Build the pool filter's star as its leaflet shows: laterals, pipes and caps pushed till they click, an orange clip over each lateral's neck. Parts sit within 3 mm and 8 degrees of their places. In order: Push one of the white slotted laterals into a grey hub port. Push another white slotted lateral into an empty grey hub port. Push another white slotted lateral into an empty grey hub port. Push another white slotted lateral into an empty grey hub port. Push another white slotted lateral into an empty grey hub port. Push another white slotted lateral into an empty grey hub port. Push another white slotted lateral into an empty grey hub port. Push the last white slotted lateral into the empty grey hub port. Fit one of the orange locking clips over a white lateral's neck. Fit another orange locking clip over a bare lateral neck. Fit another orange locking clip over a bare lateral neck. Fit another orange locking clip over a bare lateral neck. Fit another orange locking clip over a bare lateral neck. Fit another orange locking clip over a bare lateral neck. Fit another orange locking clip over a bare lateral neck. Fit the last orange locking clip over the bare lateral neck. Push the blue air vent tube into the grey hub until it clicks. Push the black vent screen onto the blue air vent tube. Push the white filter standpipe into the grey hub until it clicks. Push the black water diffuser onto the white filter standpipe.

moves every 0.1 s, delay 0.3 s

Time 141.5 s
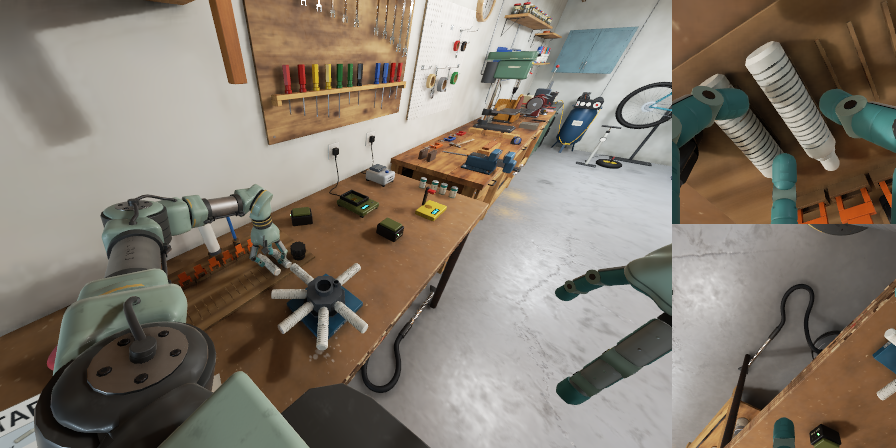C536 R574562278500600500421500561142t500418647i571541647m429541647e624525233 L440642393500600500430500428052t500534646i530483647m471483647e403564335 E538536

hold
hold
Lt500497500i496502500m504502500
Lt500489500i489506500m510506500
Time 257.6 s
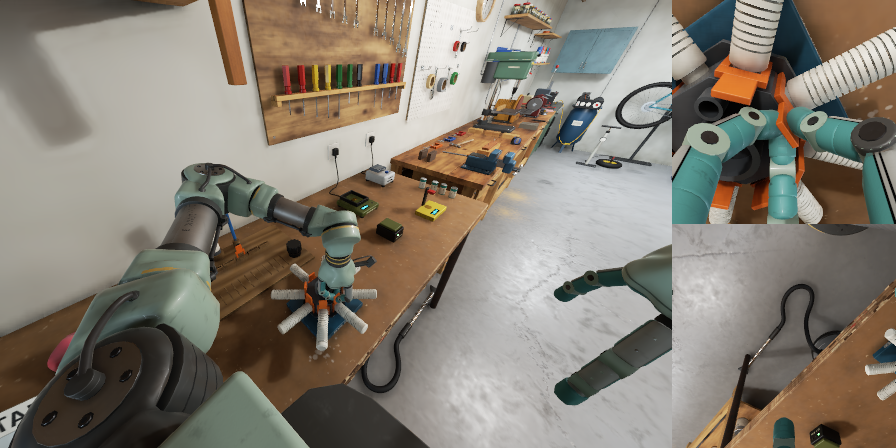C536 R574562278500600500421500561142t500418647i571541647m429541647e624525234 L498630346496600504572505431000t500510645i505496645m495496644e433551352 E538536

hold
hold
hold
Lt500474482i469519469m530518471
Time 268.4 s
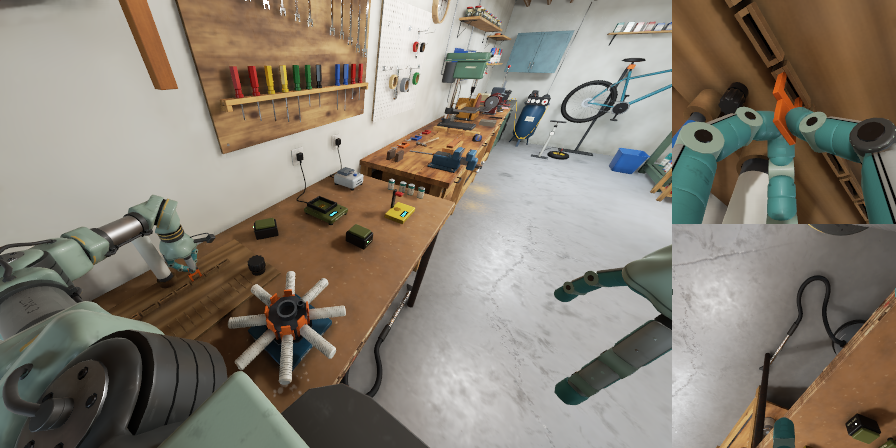C536 R575563278500600500421500561142t500418647i571541647m429541647e625526233 L377637377491599508579512439000t500510645i505495644m495495644e378568303 E538536

L568473493498524500500
L581477493497534500500e508488519
L587479493497539500500e512490525
L589481491497542499500e515490529
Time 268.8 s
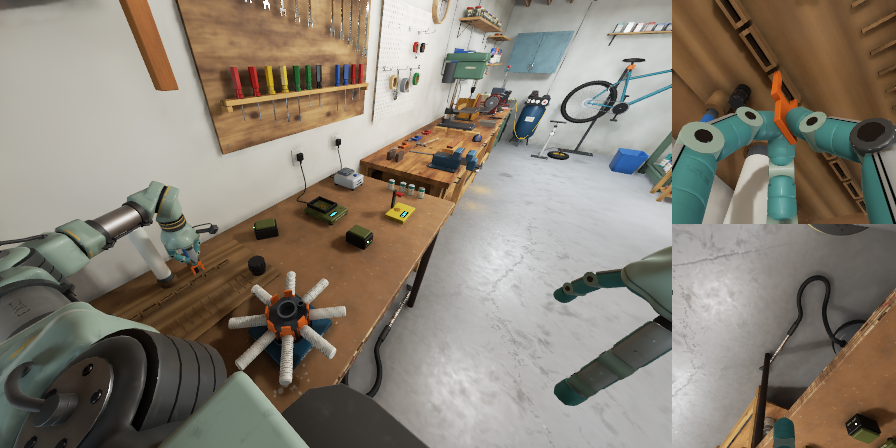C536 R575563278500600500421500561142t500418647i571541647m429541647e625526234 L386627377492599508575512434000t500510645i505495644m495495644e377566302 E538536

L590482490497543499500e518489532
L589483487498544499500
L589484484498543499500t500476484i473517476m527518475
L588485479499543498500
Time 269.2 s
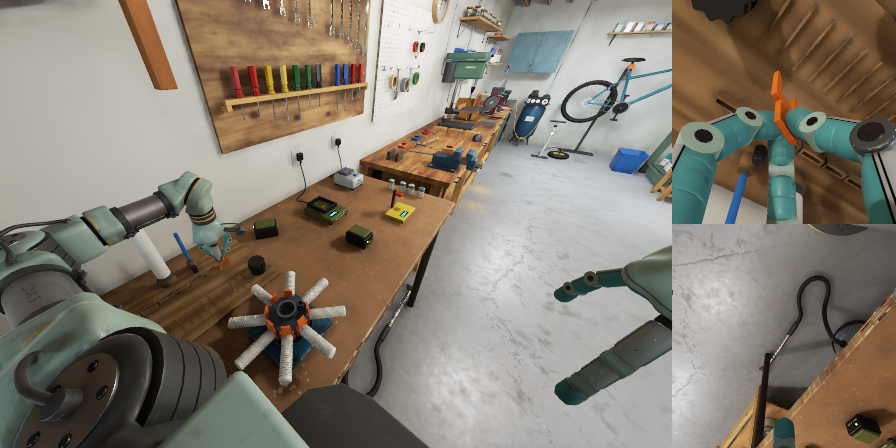C536 R575563278500600500421500561142t500418647i571541647m429541647e625526233 L411621375495600508543510410000t500510645i505495644m495495644e379562308 E538536

L588486475500543498500t500477485i475516478m525517477
L585488468500544498500t500476484i473517476m526517475
L582490462501544499500i474517476m526517476
L575493455501541499500t500474482i472518473m528518473
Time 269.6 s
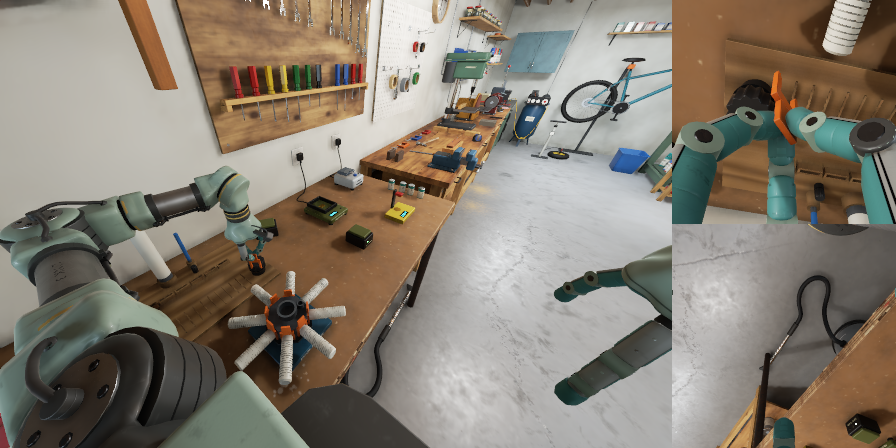C536 R575563278500600500421500561142t500418647i571541647m429541647e625526233 L438617371499600508500508400000t500510645i505495644m495495644e385558318 E538536

L567497450501537499500t500471479i469520468m531520468
L552504451500528499500t500474482i472518473m528518473e528490524
L536511456500518499500t500471479i469520468m531520468
L520518469t500469476i466521464m533521463
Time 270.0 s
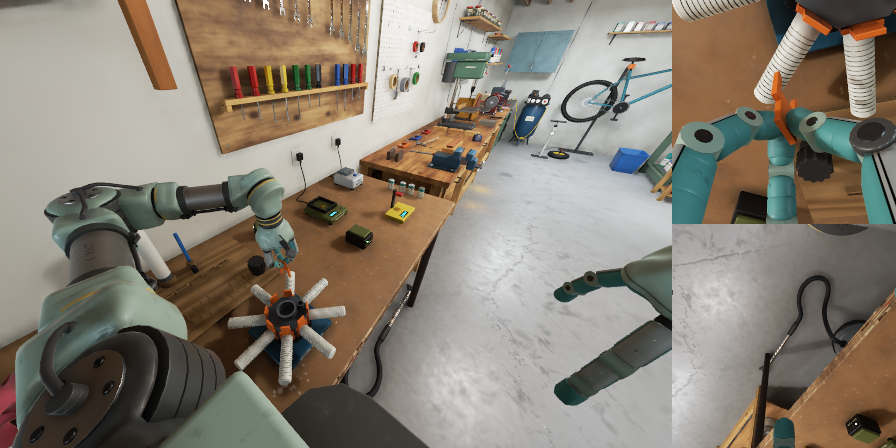C536 R574563278500600500421500561142t500418647i571541647m429541647e624526233 L463614361503600508457509410000t500510645i505495644m495495644e394554329 E538536

L509522482t500473481i470519471m529519471
L503518492t500477485i475516478m525516478
hold
hold
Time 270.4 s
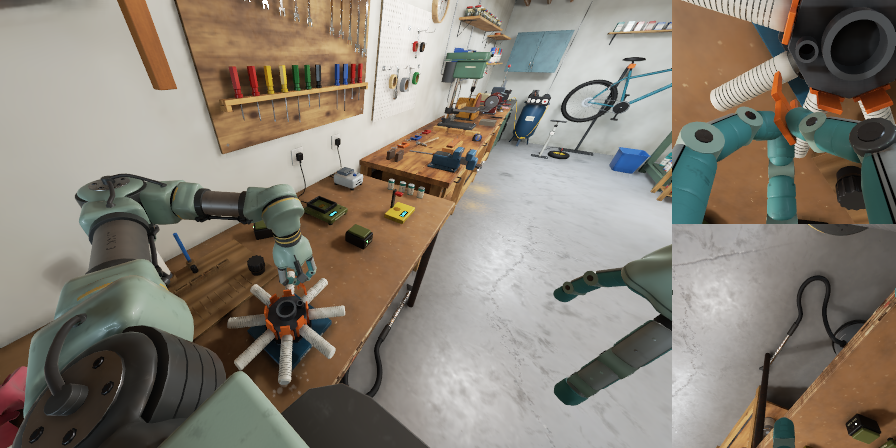C536 R574563278500600500421500561142t500418647i571541647m429541647e624525234 L474617349505600508440509421000t500509645i505495644m496495644e401552335 E538536

hold
hold
hold
hold
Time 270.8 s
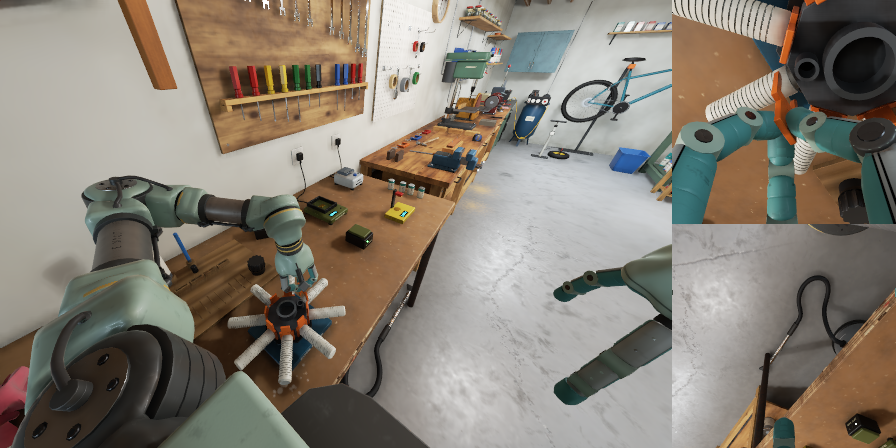C536 R574563278500600500421500561142t500418647i571541647m429541647e624525234 L475621348506600508440509421000t500510645i505495644m495495644e402553336 E538536

L500500497499500503500
L499502496497500506500
L499504495497500508500
L499505496
L500506497
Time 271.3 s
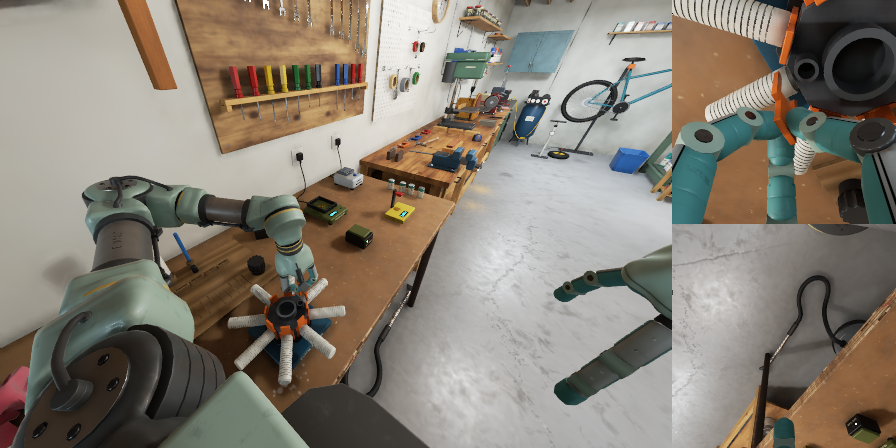C536 R574563278500600500421500561142t500418647i571541647m429541647e624525234 L475622348505600507440509421000t500510645i505495644m495495644e402553336 E538536

L500506498
L500506498
L500506499
L500507499
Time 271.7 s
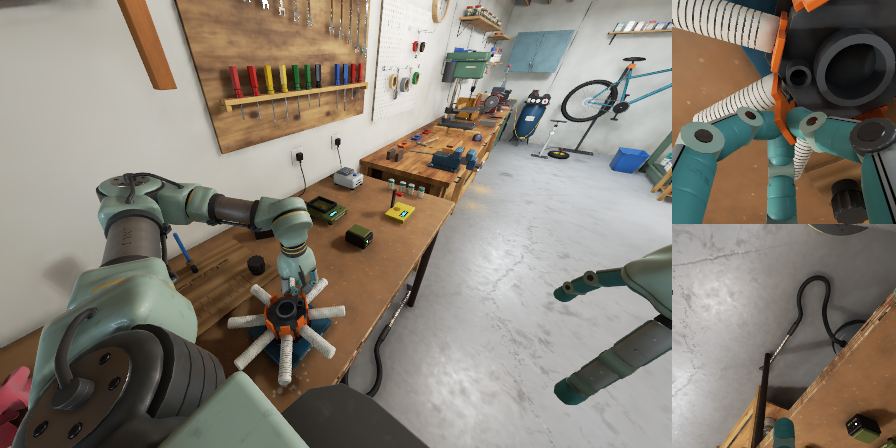C536 R574563278500600500421500561142t500418647i571541647m429541647e624525234 L474624347499600505439503421000t500510645i505495644m495495644e406552338 E538536

L500507499
L500507498
L500507498
L500507498
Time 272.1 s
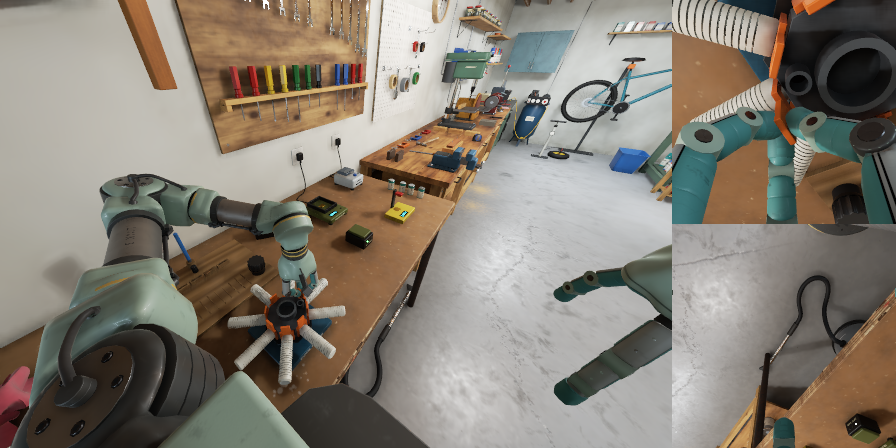C536 R574563278500600500421500561142t500418647i571541647m429541647e624525234 L474626347498600504439503421000t500510645i505495644m495495644e406553339 E538536

L500507498
L500506499
L500504499
L500502499
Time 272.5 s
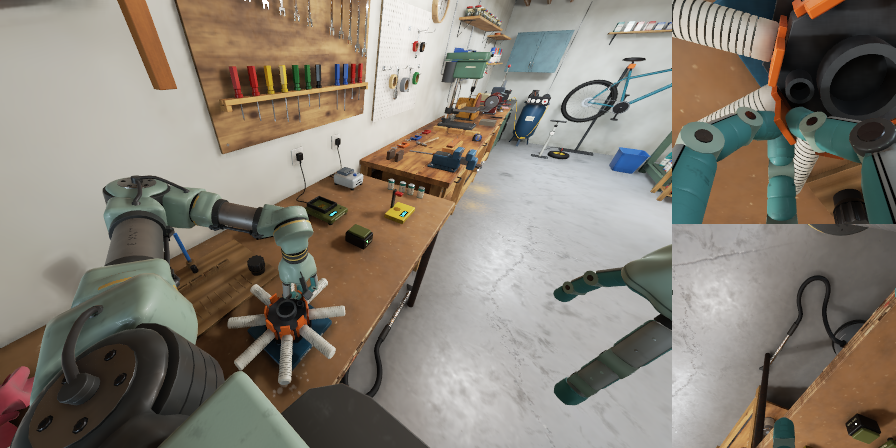C536 R574563278500600500421500561142t500418647i571541647m429541647e624525234 L474629347498600505439503421000t500510645i505495644m495495644e407553339 E538536

hold
Lt500474482i472518473m528518473
Lt500471479i469520468m531520468
L500500498t500469476i466521464m533522463
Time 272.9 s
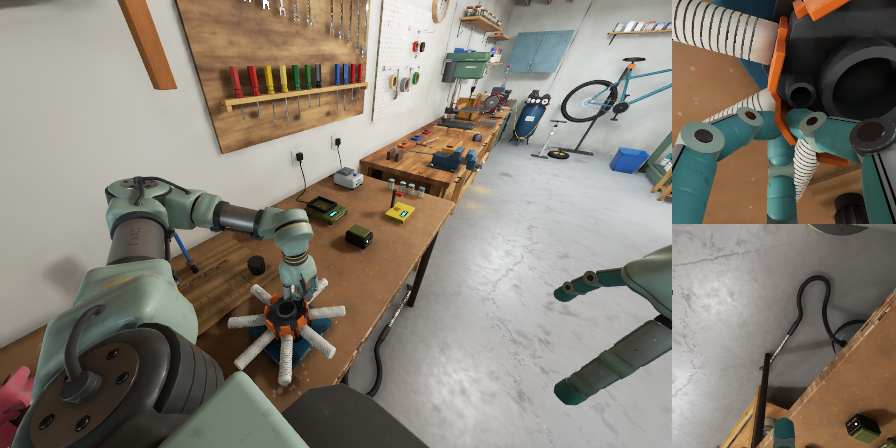C536 R574563278500600500421500561142t500418647i571541647m429541647e624525234 L474630347499600505439503421000t500510645i505495644m495495644e407554339 E538536

L500499499
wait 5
Li467521464
Li468521464m532521464
Li469521464m531521464
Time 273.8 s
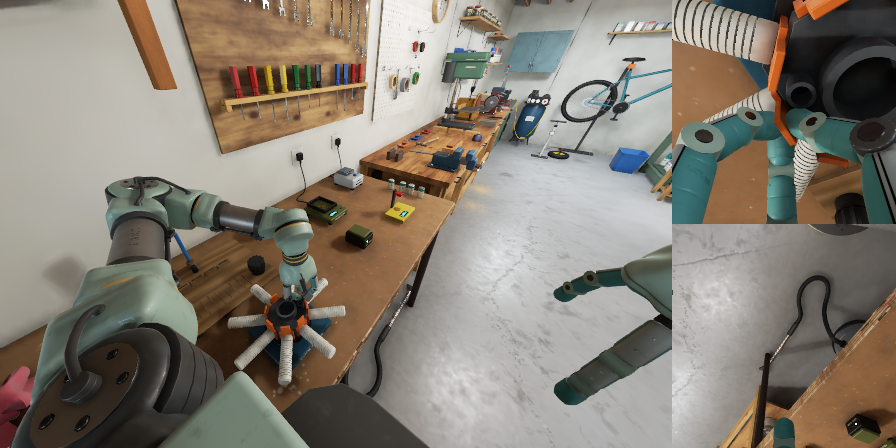C536 R574563278500600500421500561142t500418647i571541647m429541647e624525234 L474630347499600505439503421000t500509645i505495644m496495644e407554339 E538536

Lt500481489i481513483m518514483
Lt500498499i501501499m499502499
Lt500501500i505499500m495499500
Lt500502499i506499500m494499500
Lt500503499i506499500m494499500
Li504499501m496499501
L500492498i501500501m499500501
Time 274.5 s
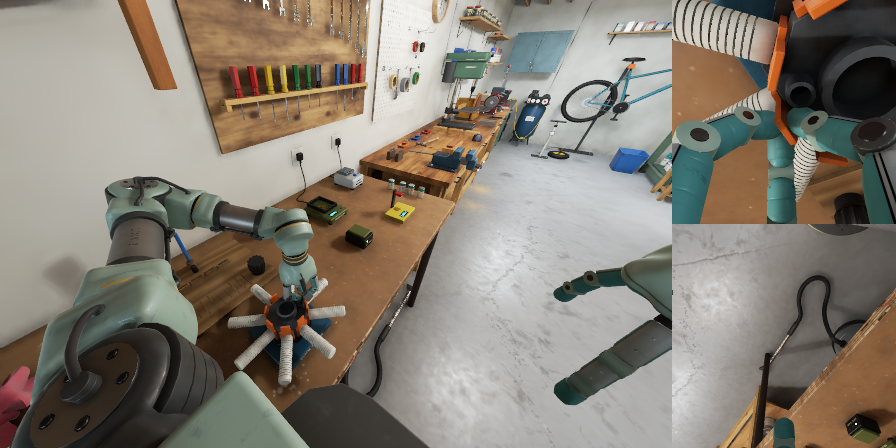C536 R574563278500600500421500561142t500418647i571541647m429541647e624525234 L474630347499600505439503421004t500511646i507494644m494494644e407554339 E538536

L498479498t500503502i505498503m494498503
L489469502500497500500t500504502
L471466511500493500500t500505502i505498502m494498502
L454470518500484500500t500506500i505497500m495497500
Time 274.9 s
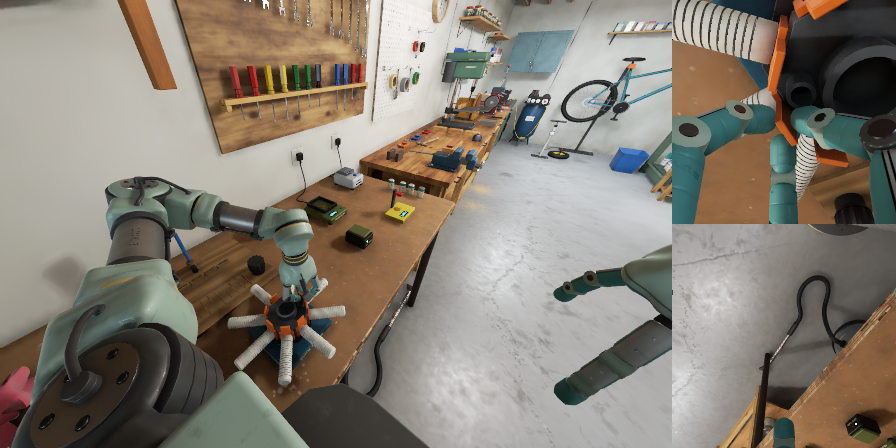C536 R574563278500600500421500561142t500418647i571541647m429541647e624525234 L474630347498600504439503421012t500514645i512493644m488493645e407554339 E538536

L444476523500472499500t500505500i505497500m496497500
L441481524501462499500i503498500
L442484523501456499500
L444485523501453499500t500501500
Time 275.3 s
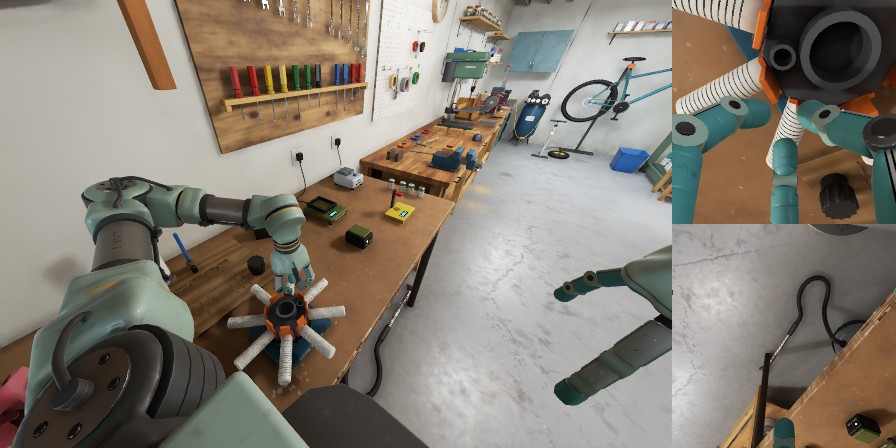C536 R574563278500600500421500561142t500418647i571541647m429541647e624525234 L468621350498600505444503417023t500519647i517491647m482491647e400553334 E538536

L445485523501452499500
L445486523502451499500
L444486522502451499500e485511477
L443487522502451499500
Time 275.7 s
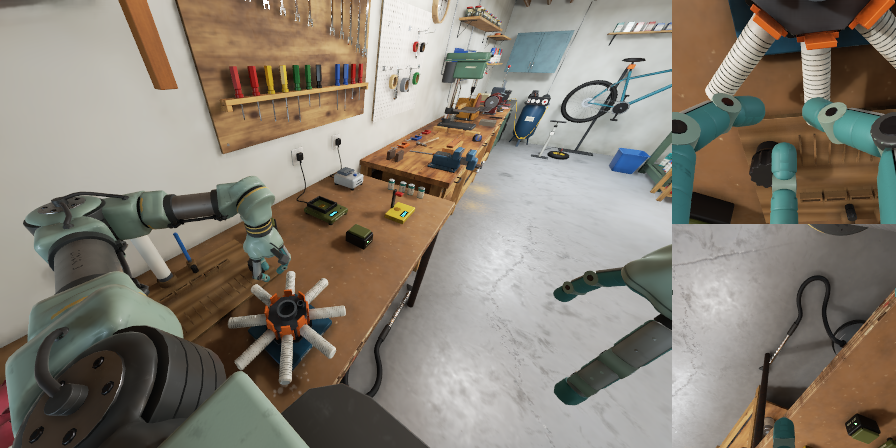C536 R574563278500600500421500561142t500418647i571541647m429541647e625526234 L451616357498600504482504402030t500523647i520489647m480488647e389556323 E538536

L443487522502452499500
L444488523502452499500
L444487523502452499500
L444487523502451499500
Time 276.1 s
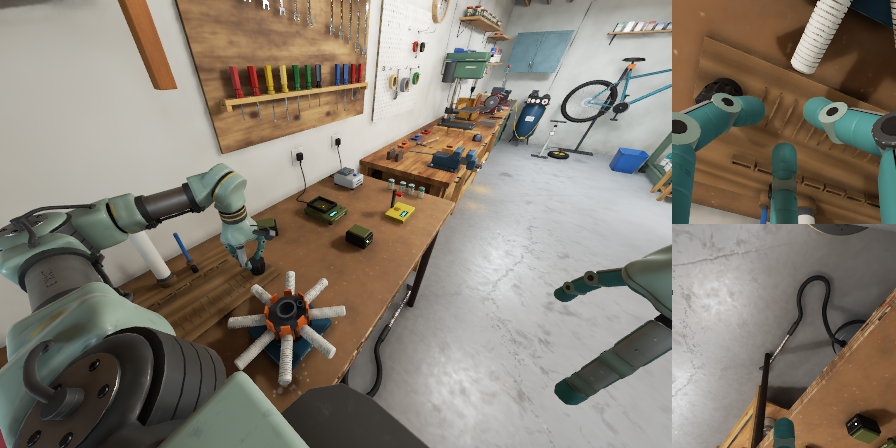C536 R575563278500600500421500561142t500418647i571541647m429541647e624526234 L434613364498600504532505405030t500523647i520489647m480488647e383559315 E538536

L444487523502451499500e499502498
L444488523502451499500e501501502
L444489523502452499500e503501505
L444489523502452499500e504499506
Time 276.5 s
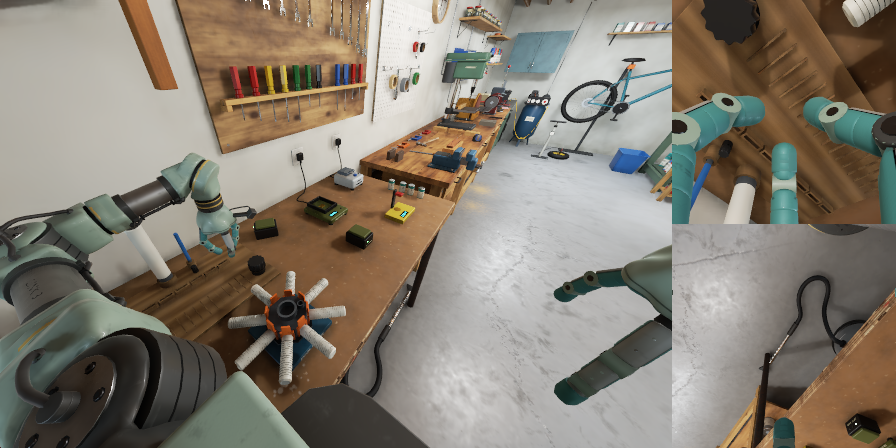C536 R575563278500600500421500561142t500418647i571541647m429541647e625526234 L417609372497600504574505433030t500523647i520489647m480488647e381561310 E538536

L444490523502452499500
L444491522503452499500
L443492522503451500500
L442493523503454500500
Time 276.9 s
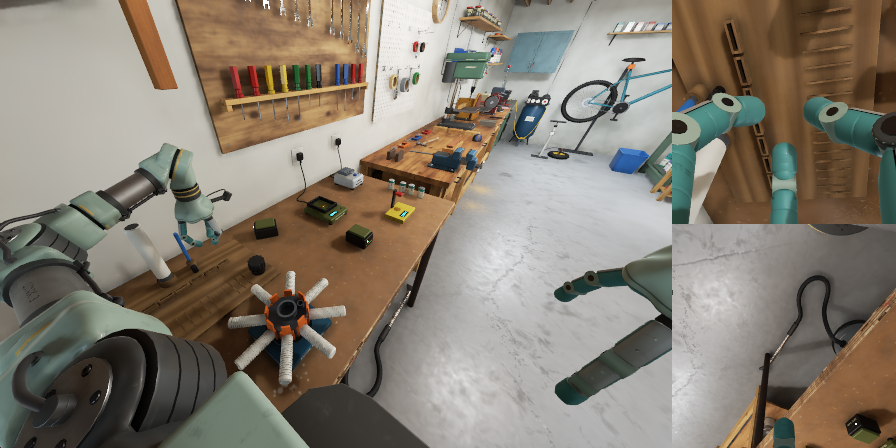C536 R575563278500600500421500561142t500418647i571541647m429541647e625526233 L400606379496600504597504477030t500523647i520489647m480488647e381561311 E538536

L441495524502460500500
L445500522502469500500
L455507518501480500500
L467511512
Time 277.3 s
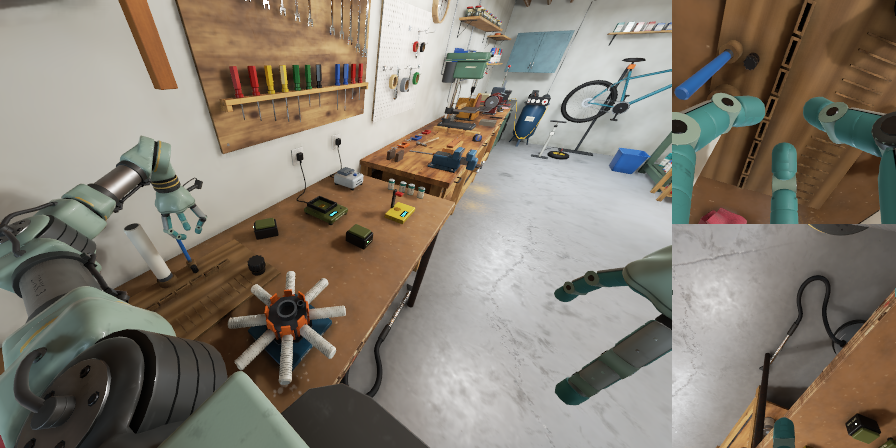C536 R575563278500600500421500561142t500418647i571541647m429541647e625526233 L383604386495600504596503527030t500523647i520489647m480488647e383559314 E538536

hold
L491504502501499501500
L497499499
hold
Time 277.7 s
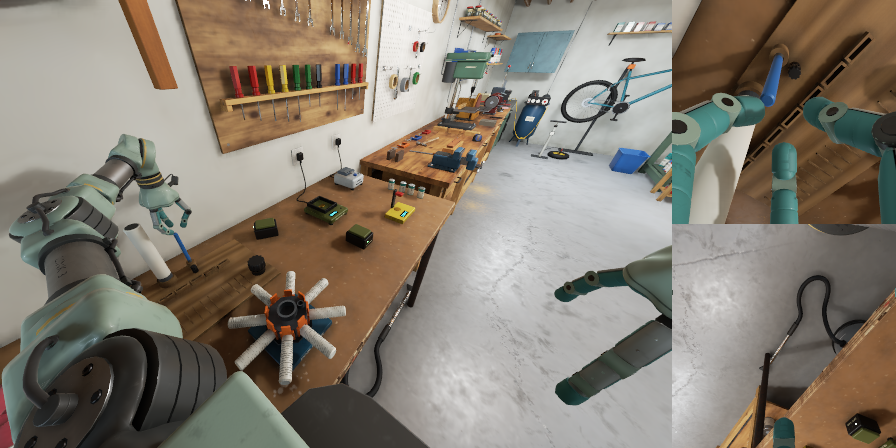C536 R575563278500600500421500561142t500418647i571541647m429541647e625526233 L368606393495600504585502552030t500523647i520489647m480488647e389555322 E538536

hold
hold
L501508498
L501519498
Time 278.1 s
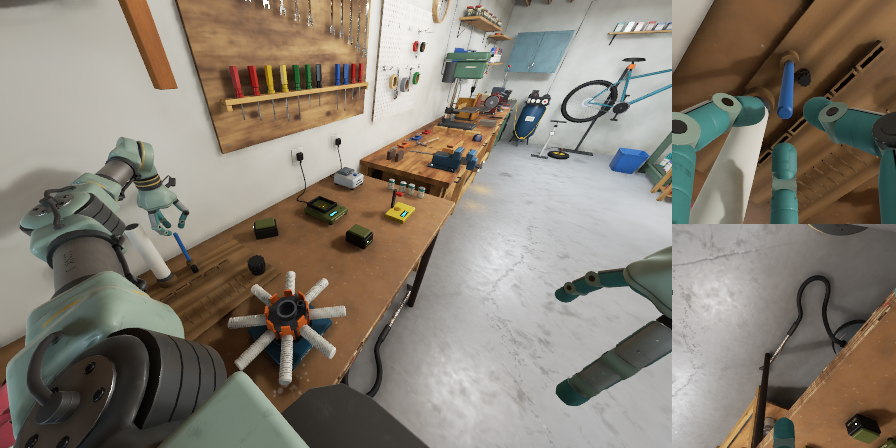C536 R575563278500600500421500561142t500418647i571541647m429541647e625526233 L366607394495600504585502553030t500523647i520489647m480488647e390554324 E538536

L500528497
L500530497
L500527497
L500521498501499500500
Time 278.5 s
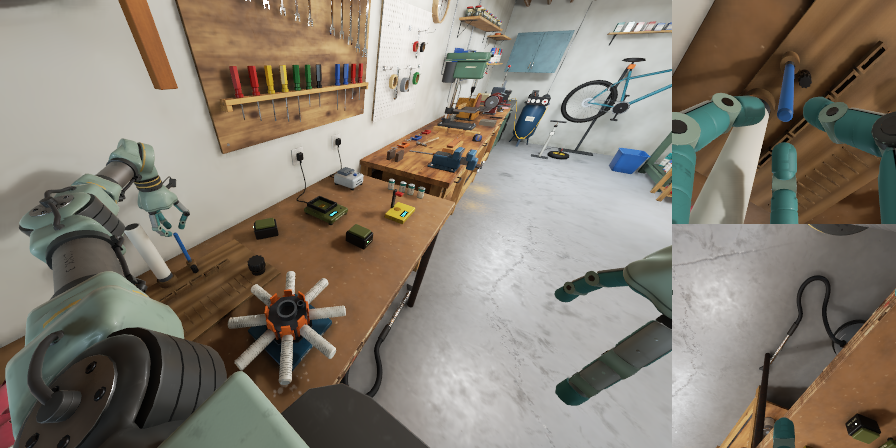C536 R575563278500600500421500561142t500418647i571541647m429541647e625526233 L366609394495600504585502553030t500523647i520489647m480488647e390555324 E538536

L501513498
hold
hold
Lt500496500i496502500m504502500
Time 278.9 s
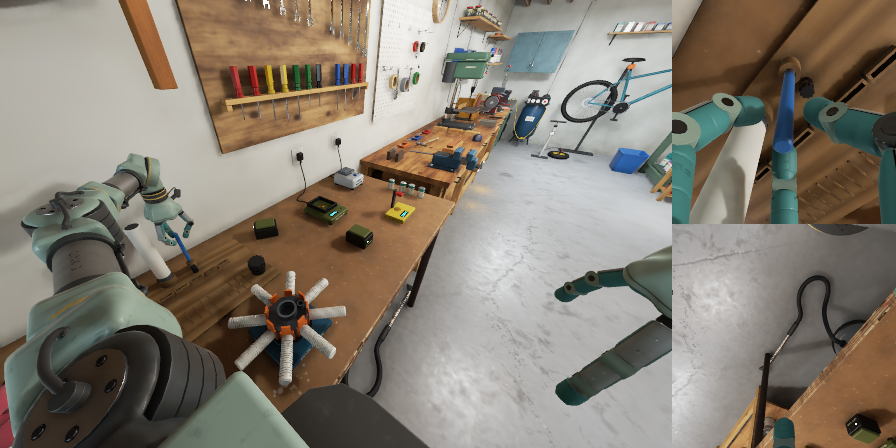C536 R575563278500600500421500561142t500418647i571541647m429541647e625526233 L365618393494600504585503553030t500523647i520489647m480488647e390556323 E538536

Lt500495500m505503500
L500498498t500495500i495502500
Lt500495500i495502500m505503500
Lt500495500i495502500m505503500
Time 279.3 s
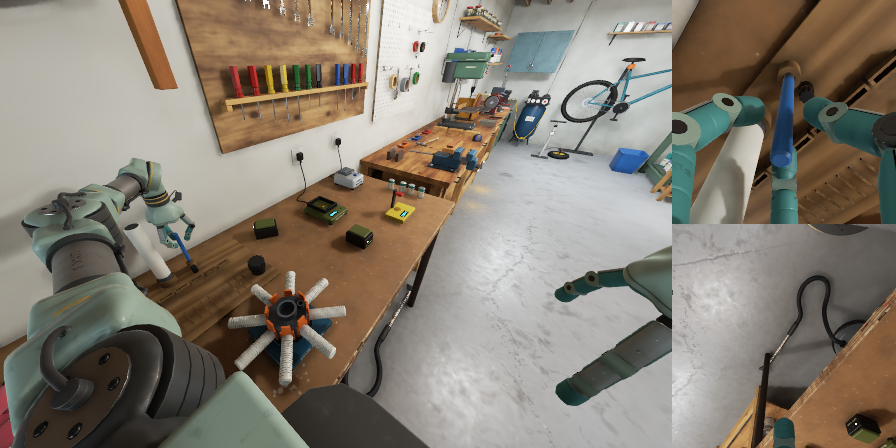C536 R575563278500600500421500561142t500418647i571541647m429541647e625526233 L365620394494600505584502554029t500522647i520489647m480489647e390556323 E538536

Lt500495500i495503500m505503500
Lt500495500i495503500m505503500
Lt500495500i495503500m505503500
Lt500499500i498501499m502501499
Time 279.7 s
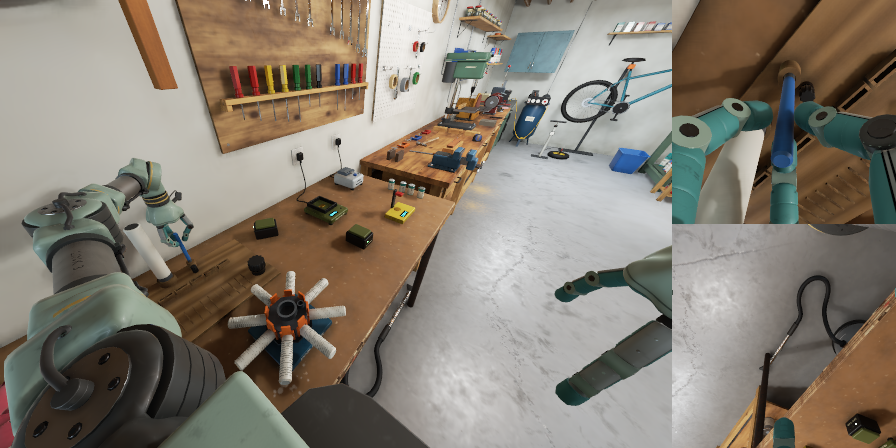C536 R575563278500600500421500561142t500418647i571541647m429541647e625526233 L365620394494600505584502554016t500516647i514492647m486492647e390556323 E538536

Lt500487492i483510488m518510488
Lt500475482i468519472m532518471
Lt500467474i461523459m539522458
Lt500469476i462522460m538522460
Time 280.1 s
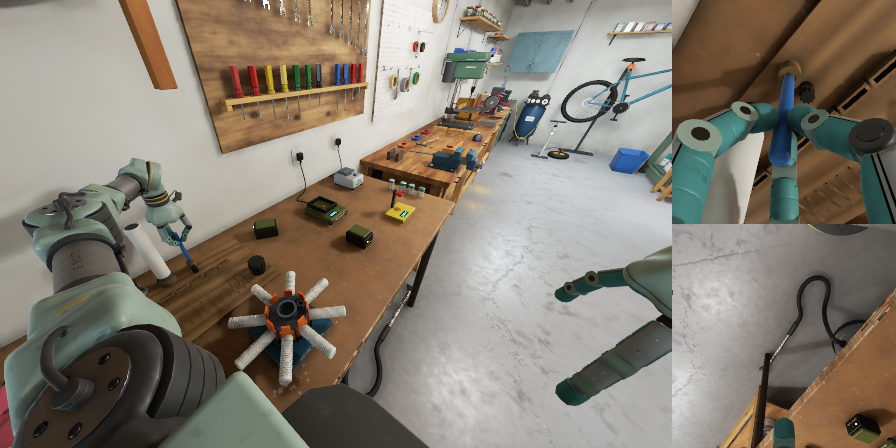C536 R575563278500600500421500561142t500418647i571541647m429541647e625526233 L365620394494600505584502554009t500512647i511493648m489494648e390556323 E538536

Lm537521461
Lt500470477
hold
hold
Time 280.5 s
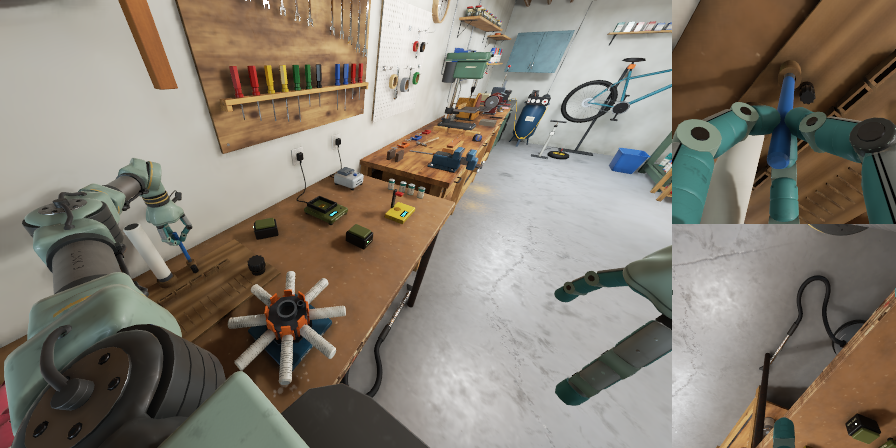C536 R575563278500600500421500561142t500418647i571541647m429541647e625526233 L365620394494600505584502554005t500509645i509494646m491495646e390556323 E538536

hold
L501484498
L502471497
L505459496
L511457492
Re499500502 L525463486e489505486
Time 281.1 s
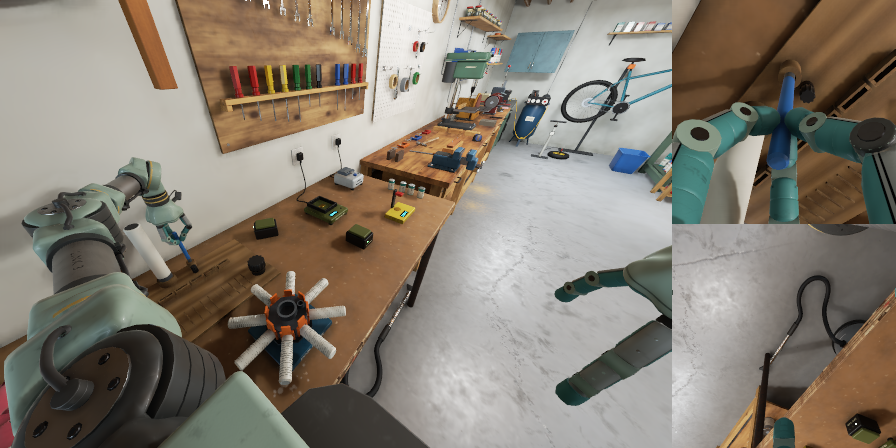C536 R575563278500600500421500561142t500418647i571541647m429541647e625526233 L365619394494600505584502554005t500509645i509494646m491495646e390556323 E538536

L540470478e484511480
L554476472e482514475
L565479466e482506476
L571479463
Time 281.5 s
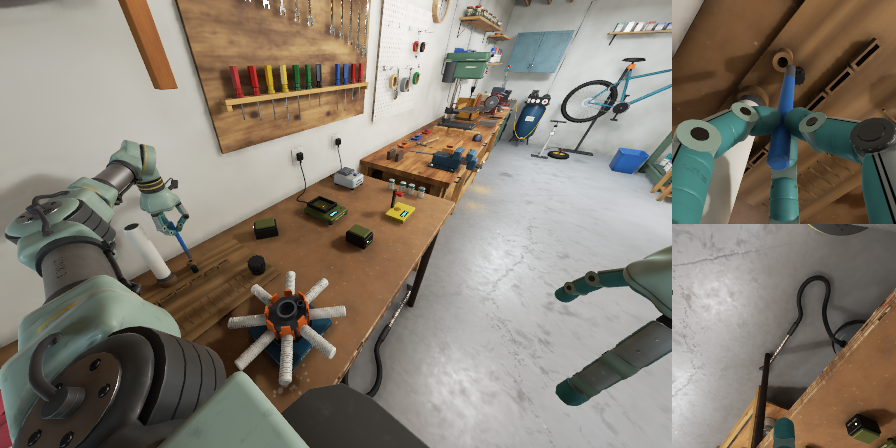C536 R575563278500600500421500561142t500418647i571541647m429541647e625526233 L369608392494600505584502554005t500509645i509494646m491495646e388556321 E538536

L575480460499500500500
L577481459
L578482459e498491499
L578483459
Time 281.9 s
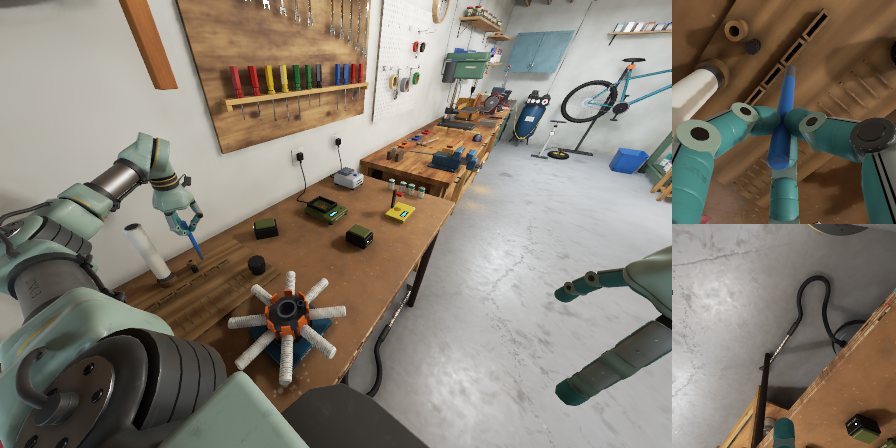C536 R575563278500600500421500561142t500418647i571541647m429541647e625526233 L388602383494600505584502554005t500509645i509494646m491495646e382559312 E538536

L578483459499500500500
L579484459
L579484459
L579485460
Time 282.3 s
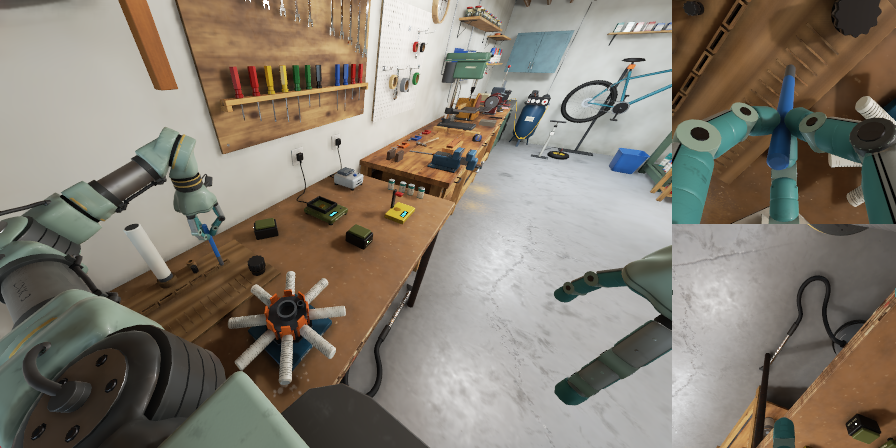C536 R575563278500600500421500561142t500418647i571541647m429541647e625526234 L411596372493600505584503554005t500509645i509494646m491495646e380558310 E538536

L579485460
L578487459
L578488459499501500500
L576491460
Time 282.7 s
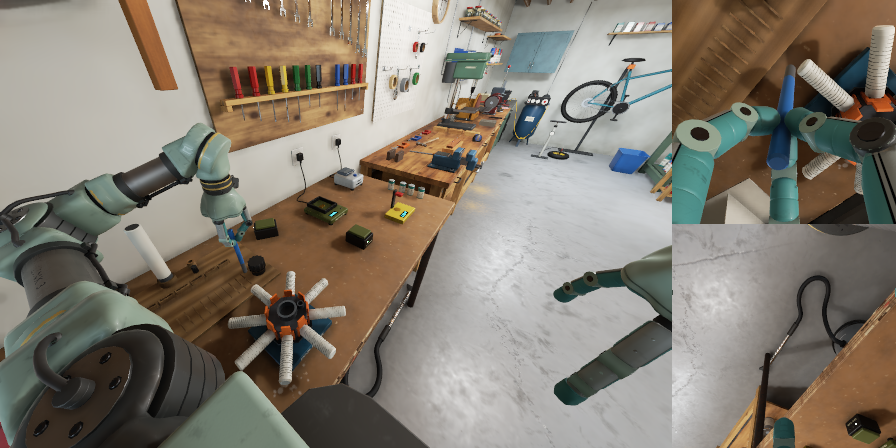C536 R575563278500600500421500561142t500418647i571541647m429541647e625526234 L434592360493600505584503554005t500509645i509494646m491495646e384555316 E538536

L573494461e555484547
L565500466t500471478i462523460m538520462e552486541
L552508472
L535515480
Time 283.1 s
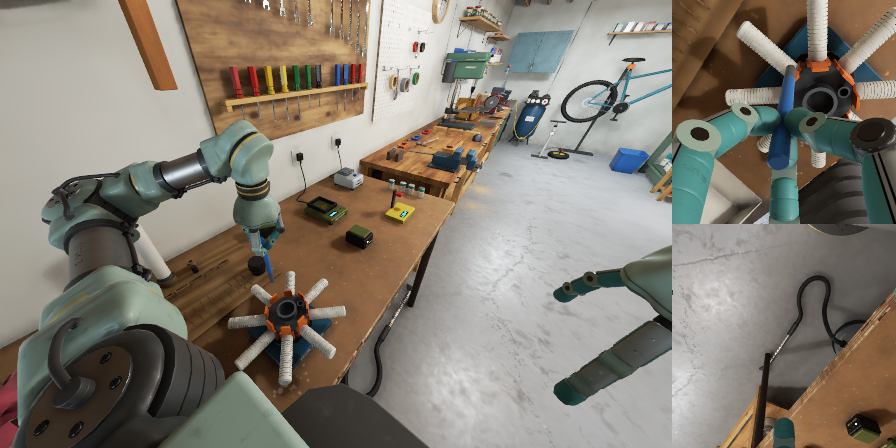C536 R575563278500600500421500561142t500418647i571541647m429541647e624526234 L458589349493600505585504553005t500509645i509494646m491495646e395551329 E538536

L519521488
L508519493
L503513497
hold
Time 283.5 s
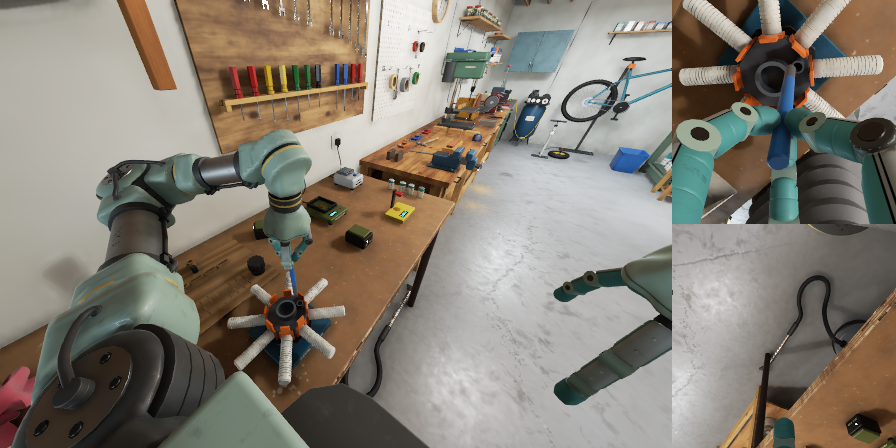C536 R574563278500600500421500561142t500418647i571541647m429541647e624526234 L473591341492600504585504553005t500509645i509494646m491495646e408548340 E538536

hold
hold
hold
hold
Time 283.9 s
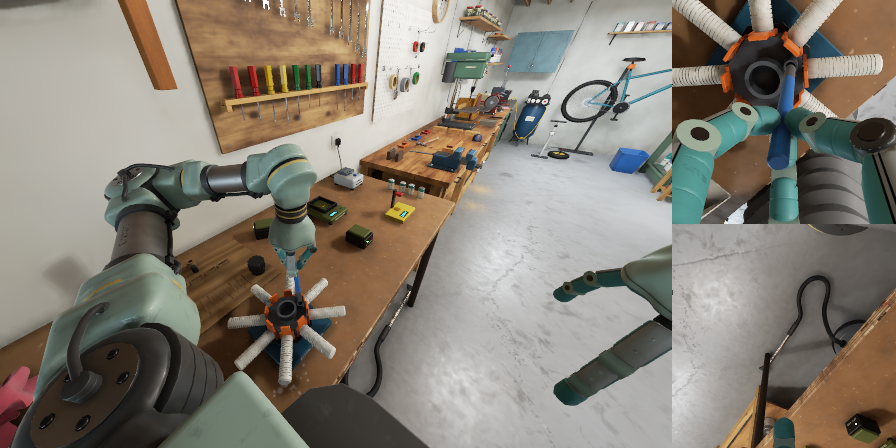C536 R574563278500600500421500561142t500418647i571541647m429541647e624526234 L475596341493600504585504553005t500509645i509494646m491495646e410550341 E538536

L499500498
L499502498499499500500
L499504498
L500506498
L500507499
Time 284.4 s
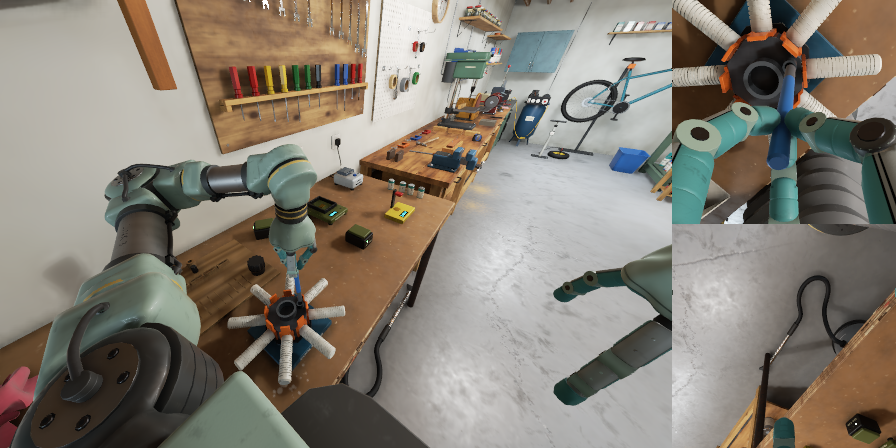C536 R574563278500600500421500561142t500418647i571541647m429541647e624526234 L475596341493600504585504553005t500509645i509494646m491495646e410550341 E538536

L500507499
L500507498
L500506498
L500506498
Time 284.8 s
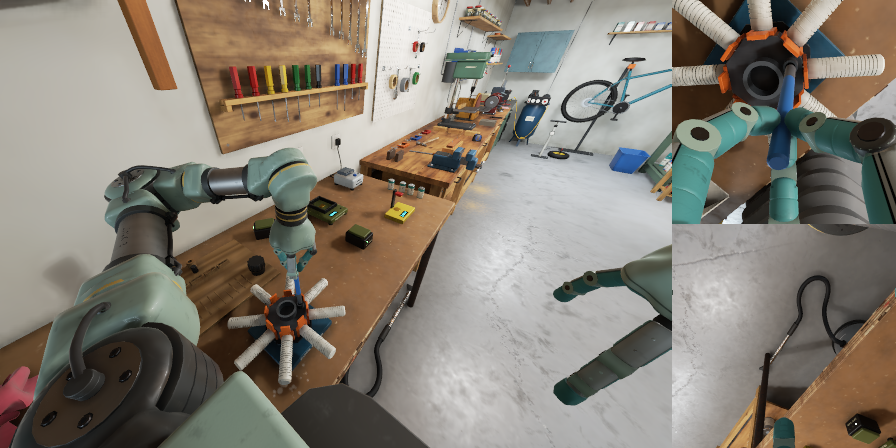C536 R574563278500600500421500561142t500418647i571541647m429541647e624526234 L475598341493600503584504554005t500509645i509494646m491495646e410551341 E538536

L500506498
L500507498
L500507498
L500505498
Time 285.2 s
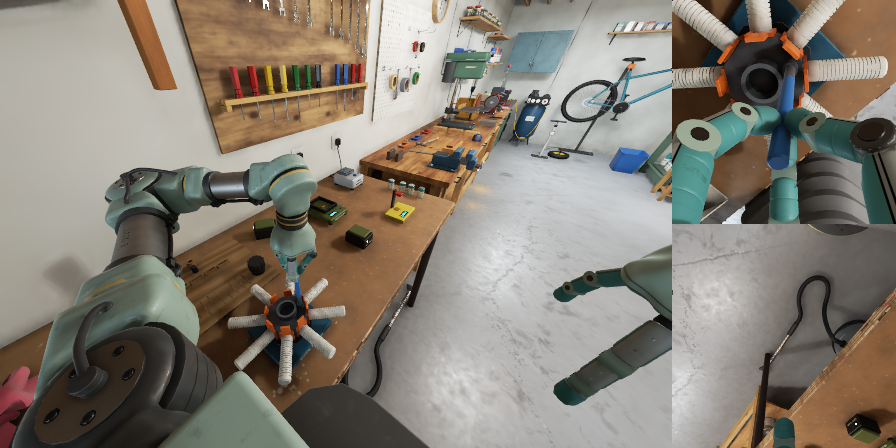C536 R574563278500600500421500561142t500418647i571541647m429541647e624526234 L474600341493600503584504554005t500509645i509494646m491495646e409551341 E538536

L500498498i462523459
L500498499
hold
hold
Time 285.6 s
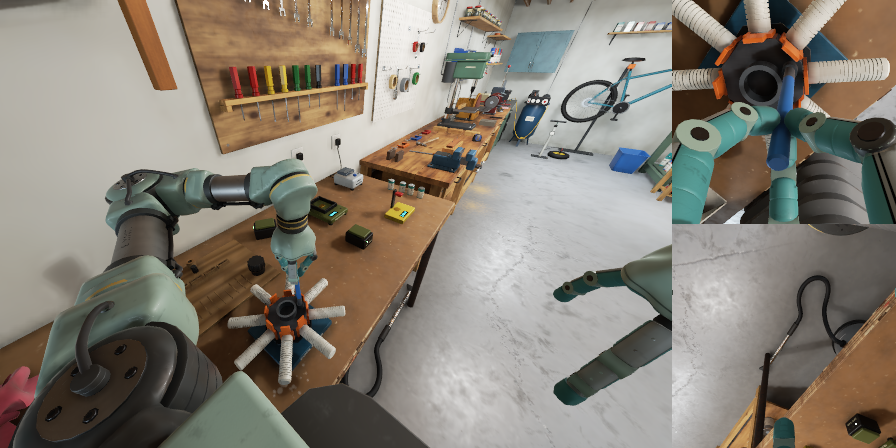C536 R574563278500600500421500561142t500418647i571541647m429541647e624526234 L474602341493600503584504554005t500509645i509494646m491495645e409552341 E538536

hold
hold
L499503497500500501500
L499506497
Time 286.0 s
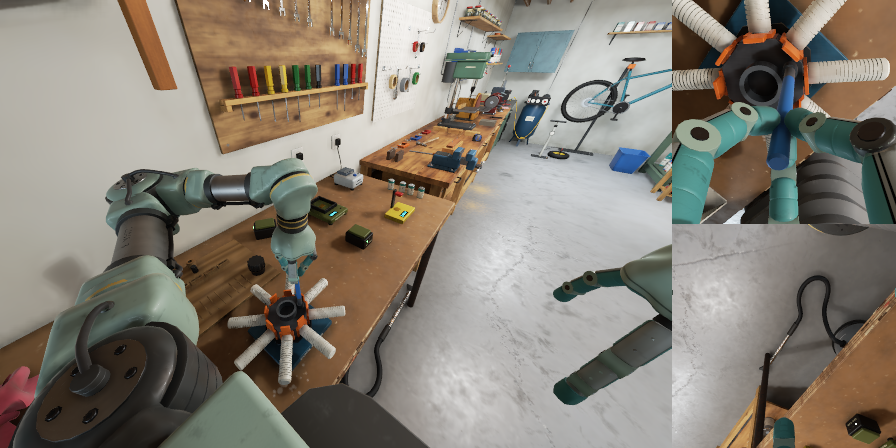C536 R574563278500600500421500561142t500418647i571541647m429541647e624526234 L474602341493600503584504554005t500509645i509494646m491495646e409552341 E538536

L499509497499500501500
L499511497
L499512498
L498510498t500470477i462523461m537522461
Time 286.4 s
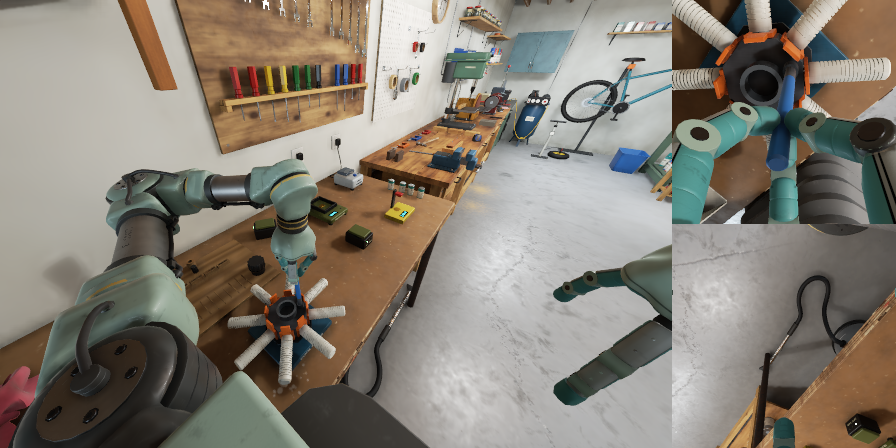C536 R574563278500600500421500561142t500418647i571541647m429541647e624526234 L474602341492600503584505554004t500509645i509494646m491495645e409552341 E538536

L499505498
L499500499500501500500
L499497499
L500495499
hold
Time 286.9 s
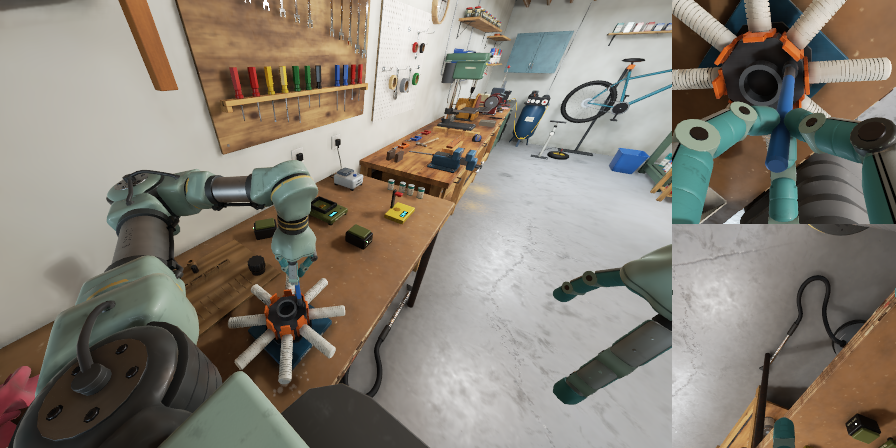C536 R574563278500600500421500561142t500418647i571541647m429541647e624526234 L474602341492600503584505554004t500509644i510494645m492495645e409553341 E538536

hold
L500496498
hold
hold
